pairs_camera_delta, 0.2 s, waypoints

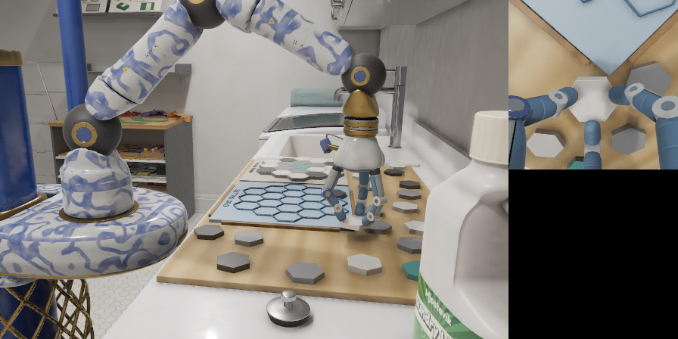R 189 83 787, 1 97 25, 100 -2 3, 37, tips 0 -26 146, 23 13 146, -23 12 146. Base. Camera 328, 0 -97 -24

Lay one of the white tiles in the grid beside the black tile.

position x=-2 y=-17 z=+47 rotation rx=+0.0 ry=-4.9 rz=-1.2 grip=-15 thumb thumb_x=+0 thumb_y=+13 thumb_z=-5 index index_x=-19 index_y=-10 index_z=-9 middle middle_x=+19 middle_y=-10 middle_z=-9 | base forward=+0 left=+0 turn_left=+0.0
